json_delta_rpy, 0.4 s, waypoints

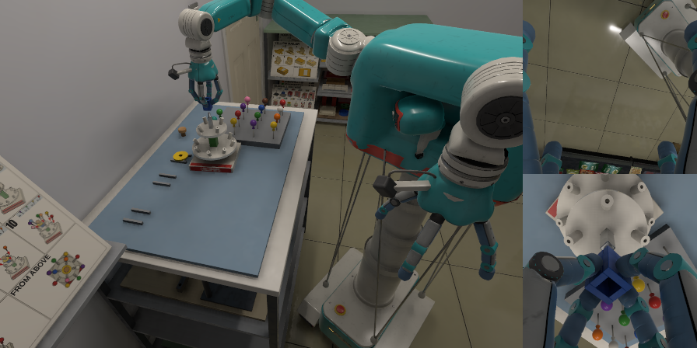R 329 -558 1081, 1 -4 -100, -78 -62 2, 17, tips 0 -17 122, 15 0 121, 0 14 122, -15 0 120. L 429 129 1125, 0 0 -100, 0 -100 0, 126, tips 0 73 123, 73 0 123, 0 -73 123, -73 0 123. Base. Camera 771 155 1473, -52 -57 -64, -72 70 -4

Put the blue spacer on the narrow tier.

{"right": {"position": {"x": 0.5, "y": -0.9, "z": -27.9}, "rotation": {"roll": 0.7, "pitch": 0.2, "yaw": 0.5}, "grip": 0.02, "thumb": {"thumb_x": 0.0, "thumb_y": 29.0, "thumb_z": -21.3}, "index": {"index_x": -35.0, "index_y": 1.0, "index_z": -29.0}, "middle": {"middle_x": 0.0, "middle_y": -39.0, "middle_z": -36.0}, "ring": {"ring_x": 34.0, "ring_y": 1.0, "ring_z": -27.0}}, "left": {"position": {"x": -0.1, "y": -0.2, "z": 0.0}, "thumb": {"thumb_x": 0.0, "thumb_y": 0.1, "thumb_z": 0.0}}, "base": {"forward": 0.1, "left": 0.0, "turn_left": 0.0}}
